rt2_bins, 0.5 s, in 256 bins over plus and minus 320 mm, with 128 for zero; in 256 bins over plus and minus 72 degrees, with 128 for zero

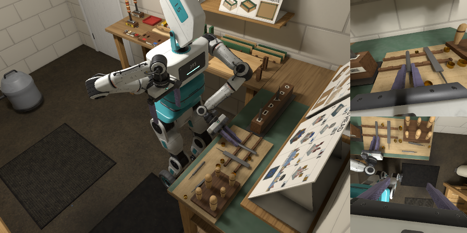R 290 -325 346, 0 0 -100, 1 -100 0, 128. L 493 -45 28, 90 7 -44, 8 -100 0, 19. Base. Camera 992 -843 1182, -55 44 -71, 70 71 -10

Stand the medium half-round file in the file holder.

0 128 128 128 128 128 128 0 130 130 139 128 132 128 254 128 128 128
